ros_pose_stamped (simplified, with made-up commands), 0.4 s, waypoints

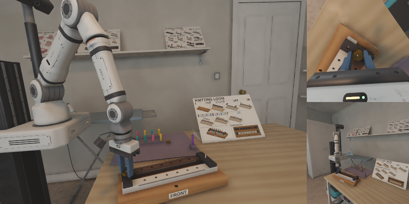R 447 -225 85, 0 0 -100, -79 62 0, 30. Base. Camera 550 -695 406, 2 99 -15, 100 -3 -6
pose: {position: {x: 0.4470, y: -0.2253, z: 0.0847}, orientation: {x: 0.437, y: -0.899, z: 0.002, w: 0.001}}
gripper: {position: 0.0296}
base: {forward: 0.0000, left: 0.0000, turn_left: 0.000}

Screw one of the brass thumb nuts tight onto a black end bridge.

pose: {position: {x: 0.4473, y: -0.2255, z: 0.0844}, orientation: {x: 0.176, y: -0.984, z: 0.003, w: -0.001}}
gripper: {position: 0.0233}
